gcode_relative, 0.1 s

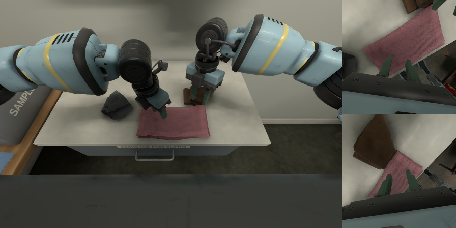R 502 -106 872, -20 0 -98, -66 -74 14, 38. L 448 41 865, 2 -18 -98, -69 -72 12, 36. Base. Head 0 58. Camera 198 0 1251, 53 0 -85, 0 -100 0

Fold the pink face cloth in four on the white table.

T1 G91 G1 X-0.9 Y2.2 Z-0.9 A1.2 B-0.3 C3.1 S39.6
T2 G91 G1 X-3.9 Y-7.2 Z-0.3 A0.9 B-1.1 C3.6 S36.5
